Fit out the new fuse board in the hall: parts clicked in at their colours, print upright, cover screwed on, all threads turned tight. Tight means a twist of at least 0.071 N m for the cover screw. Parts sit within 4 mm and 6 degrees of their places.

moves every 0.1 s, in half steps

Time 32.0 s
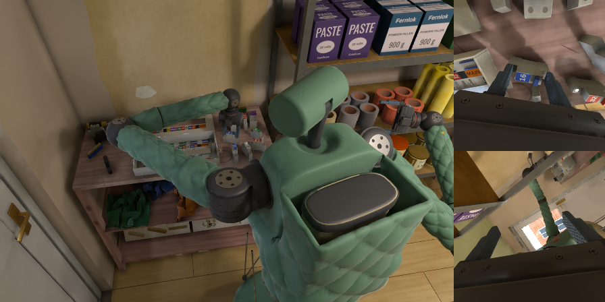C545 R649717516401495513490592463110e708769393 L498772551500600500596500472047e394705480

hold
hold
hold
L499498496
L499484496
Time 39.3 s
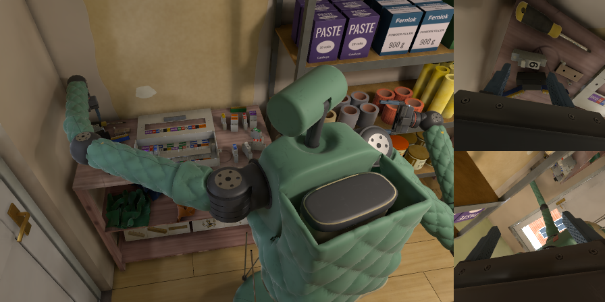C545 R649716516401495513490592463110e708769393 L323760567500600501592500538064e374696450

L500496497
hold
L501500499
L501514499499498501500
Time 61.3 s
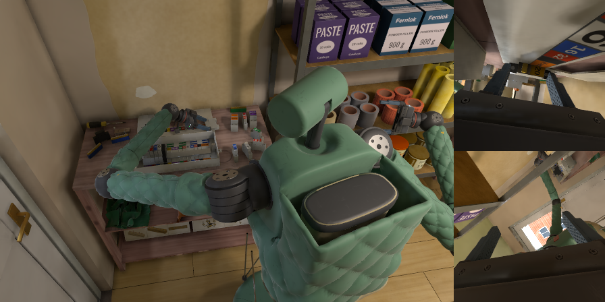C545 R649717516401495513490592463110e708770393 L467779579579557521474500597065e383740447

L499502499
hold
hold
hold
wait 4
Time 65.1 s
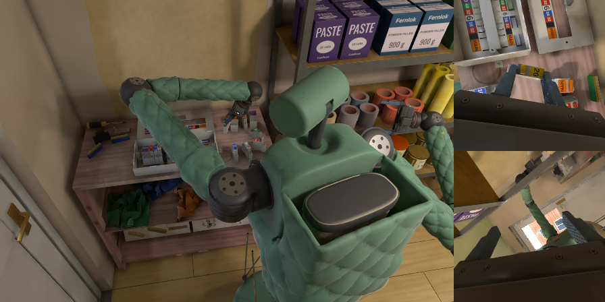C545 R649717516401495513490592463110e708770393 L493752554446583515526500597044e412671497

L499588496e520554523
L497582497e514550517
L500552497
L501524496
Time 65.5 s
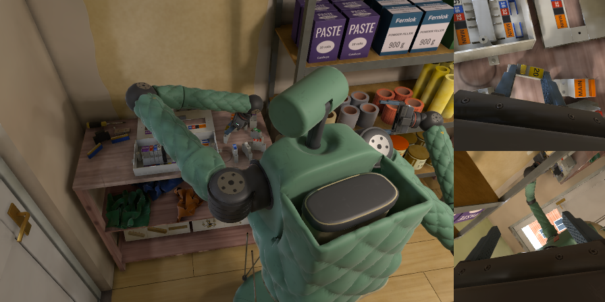C545 R649717516401495513490592463110e709770393 L493768554445582515526500597044e414680500

hold
hold
hold
L499498499
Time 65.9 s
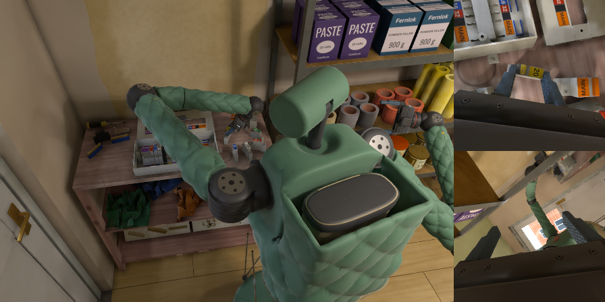C545 R649717516401495513490592463110e708770393 L494769554445582515526499597044e414681500

L499502499
L499506499
L499508499
L500508497
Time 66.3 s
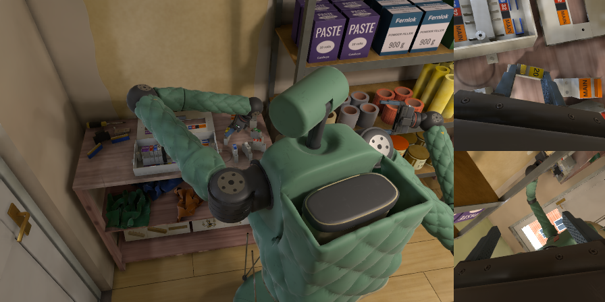C545 R649717516401495513490592463110e709770393 L494771554445582515526500597044e414682500

L500508497
L499496499
L497496497
hold
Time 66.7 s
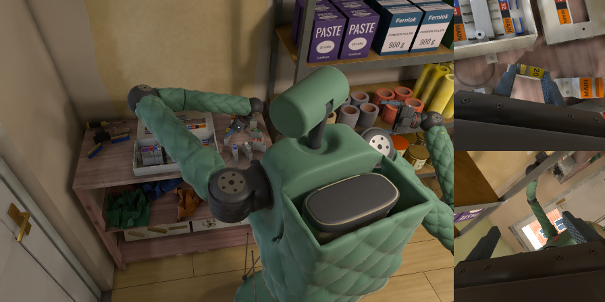C545 R649717516401495513490592463110e709770393 L494771554445582515526500597044e414682500

hold
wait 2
L500498497500500500521
hold
hold
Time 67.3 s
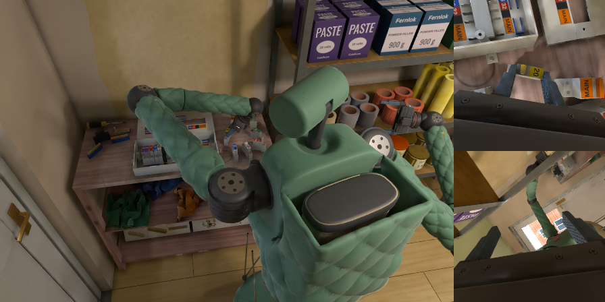C545 R649717516401495513490592463110e708770393 L494771554445582515526500597051e414682501

hold
L499496499
L499494499
L499492499
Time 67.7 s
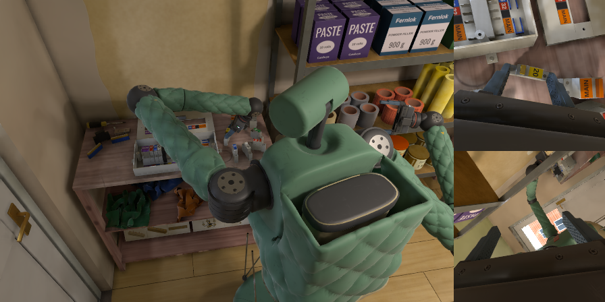C545 R649717516401495513490592463110e708770393 L494771554445582515526500597065e414682500

L500488497
L499482496
L499472496
L499462499
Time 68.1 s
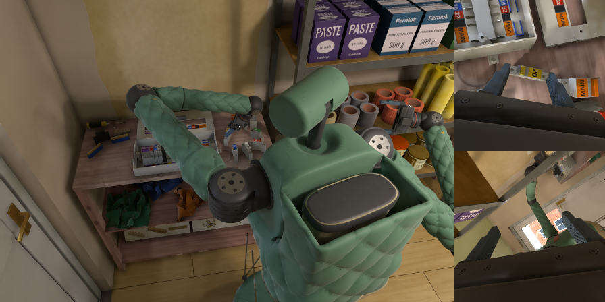C545 R649717516401495513490592463110e708770393 L493768554445582515526500597065e414681500

L499448499499500499500e499472496
L500440497499500496500e494466491
L500452497497500483500
L499482499493500470500
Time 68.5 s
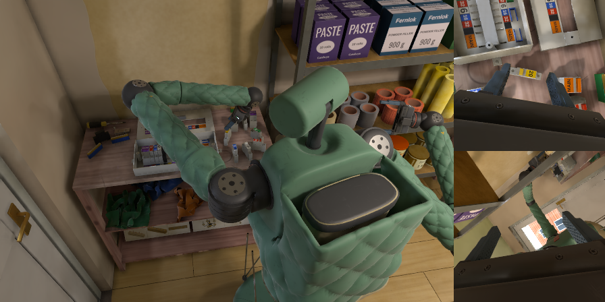C545 R649717516401495513490592463110e709770393 L494757554450585514526499597065e411675497

L494502500488500459500
L497510500486500452500
L499510499488500450500
L500508500489500452500
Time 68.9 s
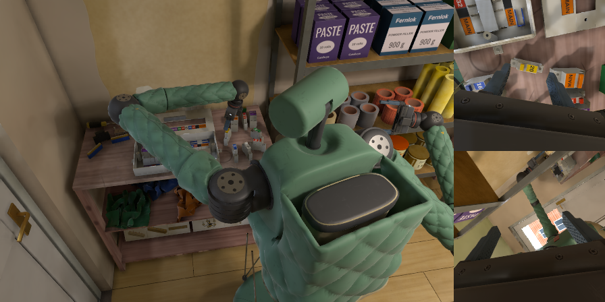C545 R649717516401495513490592463110e709770393 L493759554480598506526500597065e398685486

L500504500490500462500e468542464
L501502499493500476500
L500500497496500487500
hold
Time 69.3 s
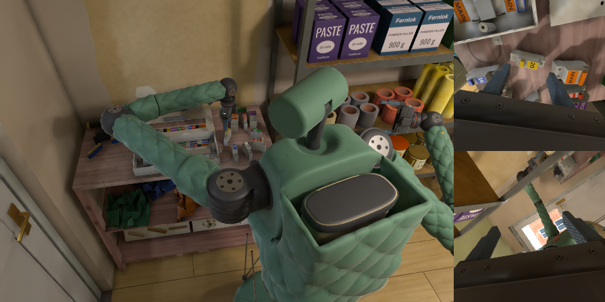C545 R649717516401495513490592463110e709770393 L494760555499600500526500597065e393691480

hold
hold
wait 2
L500498497
hold
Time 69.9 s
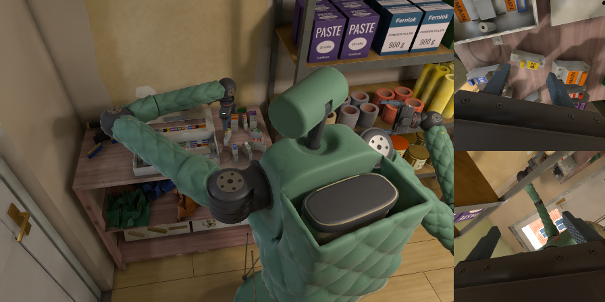C545 R649717516401495513490592463110e709770393 L493760555500600500526500597065e393691480

hold
hold
L500514494
L502532490
L503550492
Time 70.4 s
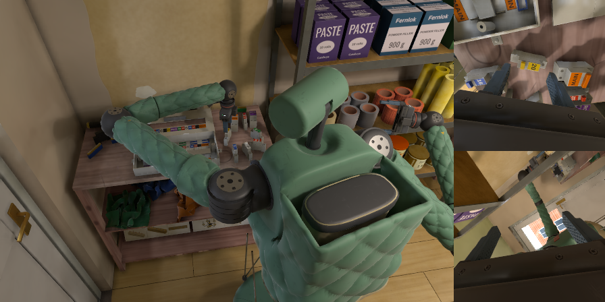C545 R649717516401495513490592463110e709770393 L494764554500600500526500597065e393693480

L500554497501500499492e504526504
L500542497e503520503
L499520496500500500467
L500504497
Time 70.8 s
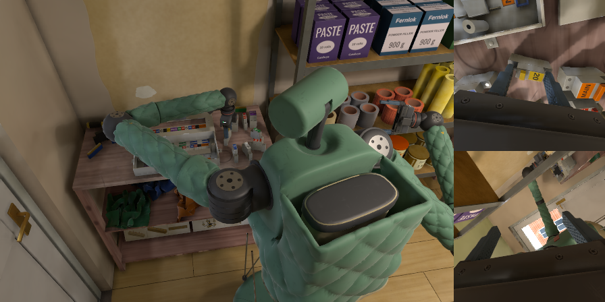C545 R649717516401495513490592463110e709770393 L494772554500600500526500597045e393697480

hold
hold
L499498499
L499484499
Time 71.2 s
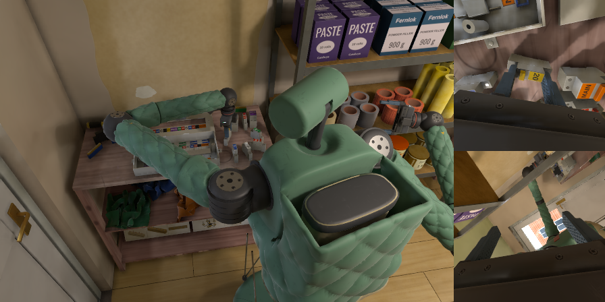C545 R649717516401495513490592463110e709770394 L494772554500600500526500597044e393697480

L499462499
L500426497
L497400494e494452497
Re503494506 L483408489500496500500e489452486
